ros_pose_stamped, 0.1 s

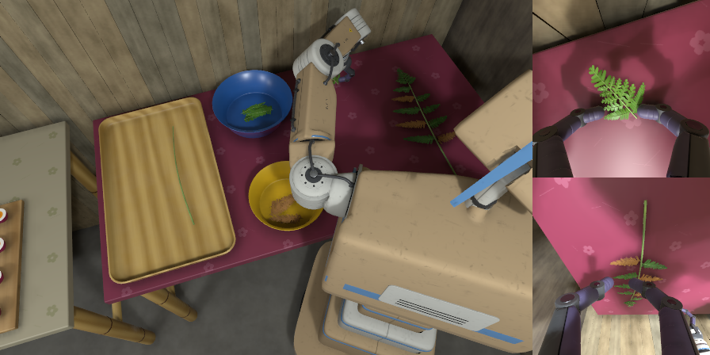R 413 -83 131, 37 21 -91, -48 87 0, 20, tips 0 -19 146, 0 18 147. L 595 348 0, 22 8 -97, 35 -94 0, 40, tips 0 28 130, 0 -29 130. Base. Camera -303 225 949, 44 20 -88, 32 -94 -6
right_pose: {position: {x: 0.4126, y: -0.0835, z: 0.1309}, orientation: {x: -0.244, y: 0.946, z: 0.055, w: 0.208}}
right_gripper: {position: 0.0201}
right_thumb: {thumb_x: 0.0000, thumb_y: -0.0187, thumb_z: 0.1458}
right_index: {index_x: 0.0000, index_y: 0.0180, index_z: 0.1466}
left_pose: {position: {x: 0.5946, y: 0.3484, z: 0.0001}, orientation: {x: -0.977, y: -0.177, z: -0.114, w: 0.020}}
left_gripper: {position: 0.0404}
left_thumb: {thumb_x: 0.0000, thumb_y: 0.0282, thumb_z: 0.1304}
left_index: {index_x: 0.0000, index_y: -0.0288, index_z: 0.1305}
base: {forward: 0.0000, left: 0.0000, turn_left: 0.000}

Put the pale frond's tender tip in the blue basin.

right_pose: {position: {x: 0.4127, y: -0.0833, z: 0.1310}, orientation: {x: -0.244, y: 0.946, z: 0.055, w: 0.208}}
right_gripper: {position: 0.0206}
right_index: {index_x: 0.0000, index_y: 0.0187, index_z: 0.1465}
left_pose: {position: {x: 0.5951, y: 0.3481, z: 0.0083}, orientation: {x: -0.977, y: -0.177, z: -0.114, w: 0.020}}
left_gripper: {position: 0.0256}
left_thumb: {thumb_x: 0.0000, thumb_y: 0.0245, thumb_z: 0.1289}
left_index: {index_x: 0.0000, index_y: -0.0233, index_z: 0.1289}
base: {forward: 0.0000, left: -0.0001, turn_left: 0.000}
